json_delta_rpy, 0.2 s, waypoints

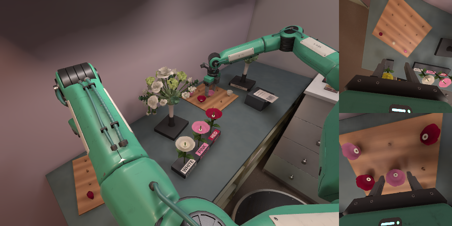R 673 -365 46, 0 1 -100, -21 -98 -1, 64. L 708 385 284, 1 -1 -100, -7 -100 1, 53. Base. Camera 349 553 687, 44 -62 -65, -83 -56 -3

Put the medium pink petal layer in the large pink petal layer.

{"right": {"position": {"x": -0.3, "y": -0.1, "z": -0.2}, "rotation": {"roll": -0.2, "pitch": -0.1, "yaw": 0.0}}, "left": {"position": {"x": 0.0, "y": 0.1, "z": 0.0}}, "base": {"forward": 0.0, "left": -0.1, "turn_left": 0.0}}
